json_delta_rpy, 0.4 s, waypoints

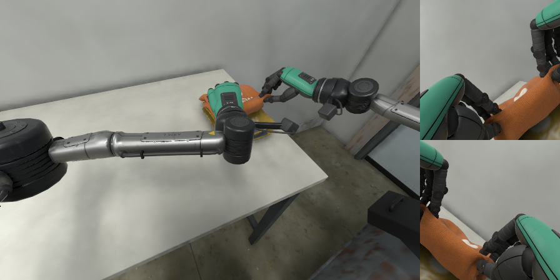R 622 -208 116, 44 45 -77, 60 49 63, 2, tips 19 35 124, 23 52 126, 4 51 126, -12 47 122, -28 49 109. L 575 -88 115, 63 -4 -77, -78 -3 -63, 2, tips 14 -34 124, 26 -50 126, 5 -52 127, -13 -47 122, -28 -49 109. Base. Head -4 36. Camera 176 -6 421, 67 -6 -74, -7 -100 1

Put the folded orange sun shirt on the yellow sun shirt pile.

{"right": {"position": {"x": -19.5, "y": -8.3, "z": -17.6}, "rotation": {"roll": 0.5, "pitch": -0.6, "yaw": -0.3}, "grip": 0.00, "thumb": {"thumb_x": -1.0, "thumb_y": 20.8, "thumb_z": -8.3}, "index": {"index_x": -3.1, "index_y": -14.5, "index_z": -6.1}, "middle": {"middle_x": 0.4, "middle_y": -6.5, "middle_z": -3.6}, "ring": {"ring_x": 0.0, "ring_y": 0.7, "ring_z": -0.1}, "little": {"little_x": 0.1, "little_y": 0.6, "little_z": 0.0}}, "left": {"position": {"x": -19.5, "y": -7.4, "z": -18.1}, "rotation": {"roll": 0.5, "pitch": -0.4, "yaw": 0.5}, "grip": 0.00, "thumb": {"thumb_x": 3.4, "thumb_y": -21.1, "thumb_z": -7.7}, "index": {"index_x": -5.8, "index_y": 14.0, "index_z": -6.1}, "middle": {"middle_x": -0.5, "middle_y": 9.3, "middle_z": -5.1}, "ring": {"ring_x": 0.1, "ring_y": -0.2, "ring_z": -0.3}, "little": {"little_x": -0.2, "little_y": -0.3, "little_z": 0.0}}, "base": {"forward": 0.1, "left": -0.2, "turn_left": 0.0}}
